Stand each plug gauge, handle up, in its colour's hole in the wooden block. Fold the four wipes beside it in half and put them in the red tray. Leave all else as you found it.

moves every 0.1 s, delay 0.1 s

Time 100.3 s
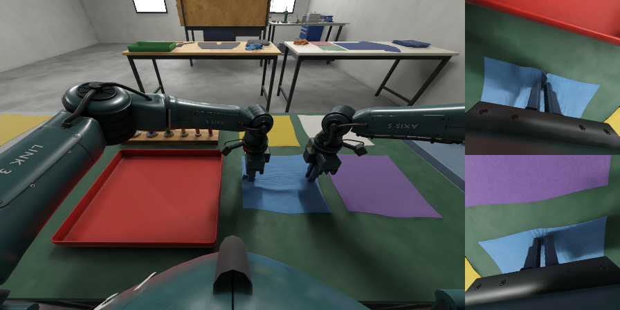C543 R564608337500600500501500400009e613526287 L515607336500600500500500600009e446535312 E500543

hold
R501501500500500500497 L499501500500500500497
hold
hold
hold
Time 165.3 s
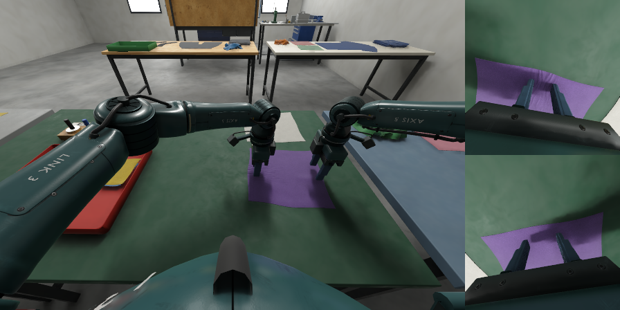C543 R569604342500600500494500400054e615528286 L521608345500600500507500600030e455540311 E500543

hold
hold
L500502500500500500493
hold
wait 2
L500502500499500499493
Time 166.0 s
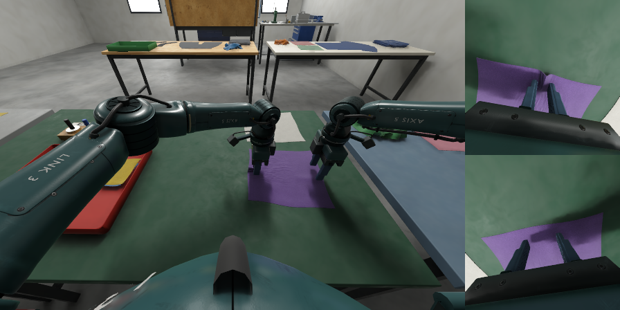C543 R569604342500600500494500400054e615528286 L521608345500600501507499600021e455540311 E500543

hold
L500502500500500500500
hold
L499502500500500500494
hold
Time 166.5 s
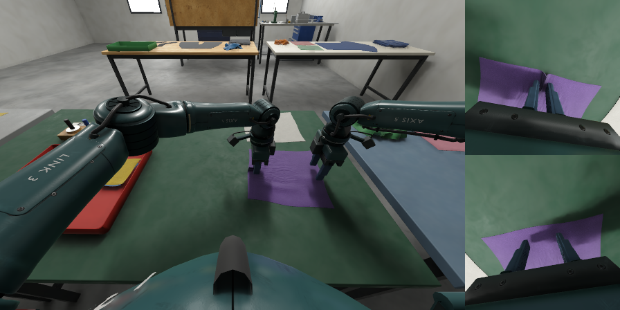C543 R569604342500600500494500400054e615528286 L521608345500600500507500600010e455540311 E500543

hold
hold
L500502500500500500497
hold
L500502500500500501497
hold
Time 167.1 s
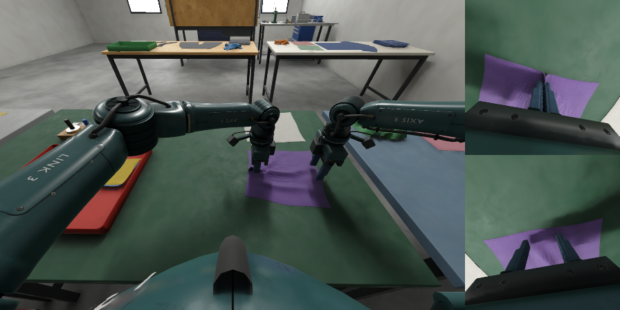C543 R569604342500600500494500400054e615528286 L521608345501600500507500600004e454540311 E500543

hold
hold
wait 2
R498504500
R496507500
R497508500
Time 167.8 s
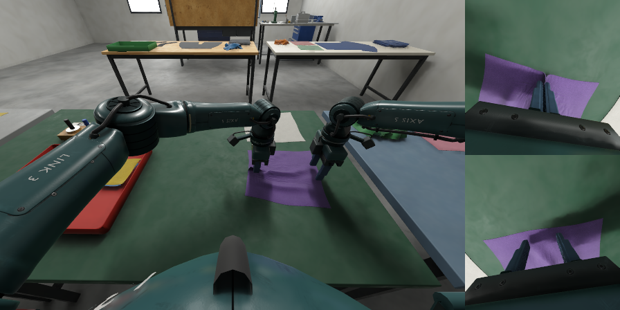C543 R569605342500600500494500400054e615528286 L521608345500600500507500600002e455540311 E500543

R499508500e498499502
R500507500
R500504500
R500503500
hold
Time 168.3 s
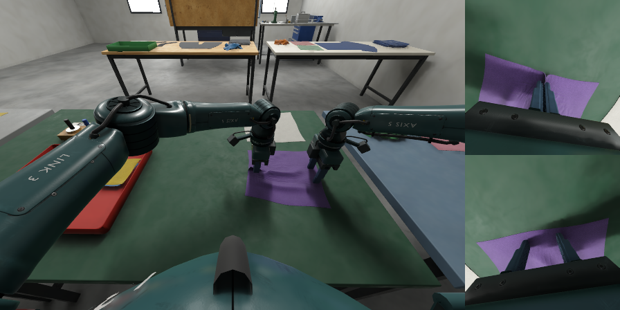C543 R568608342500600500494500400054e614529287 L521608345500600501507499600002e455540311 E500543

hold
R500502500499500500493
hold
hold
hold
R499503499500500500493
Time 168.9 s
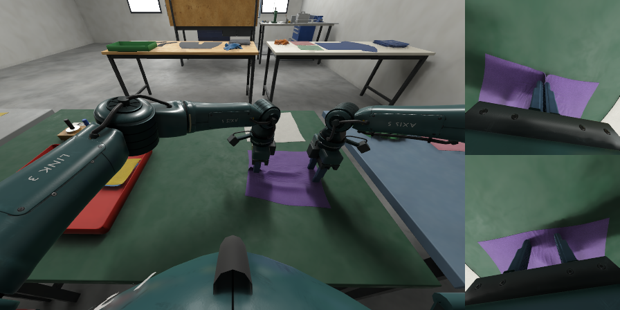C543 R568608342500600500493500400047e614529287 L521608345500600500507500600002e455540311 E500543

hold
R500502499
hold
R500502499499500501493
hold
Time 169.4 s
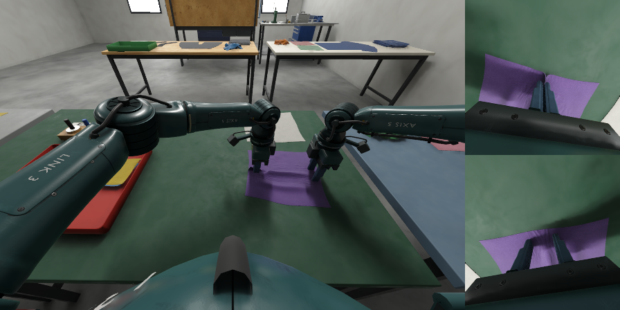C543 R568608342500600501494501400036e614529287 L521608345500600500507500600002e455540311 E500543

hold
hold
R500503499499500500493
hold
hold
hold
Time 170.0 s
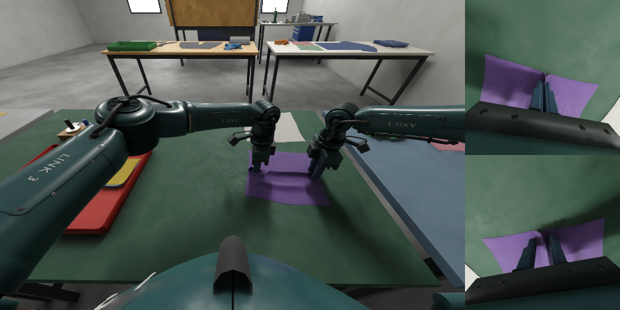C543 R568608342500600500494500400027e614529287 L521608345500600500507500600002e455540311 E500543

R500502499500500500493
hold
hold
hold
R500503500499500500493
hold
